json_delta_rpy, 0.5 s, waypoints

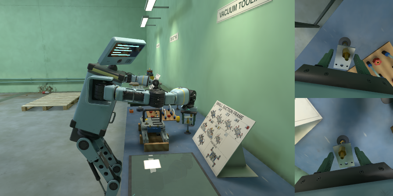R 625 -150 73, -1 0 -100, -90 43 1, 66. L 474 545 73, 2 -1 -100, 56 -83 2, 64. Base. Camera 235 -1422 529, 7 98 -20, 100 -7 -1

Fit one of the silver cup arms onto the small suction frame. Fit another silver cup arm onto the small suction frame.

{"right": {"position": {"x": 0.2, "y": 0.0, "z": 0.2}, "rotation": {"roll": 0.0, "pitch": 0.0, "yaw": -0.5}, "grip": 0.34}, "left": {"position": {"x": 0.1, "y": -0.3, "z": 0.0}, "rotation": {"roll": 0.5, "pitch": 0.0, "yaw": 0.4}, "grip": 0.34}, "base": {"forward": -0.6, "left": -0.5, "turn_left": 0.0}}
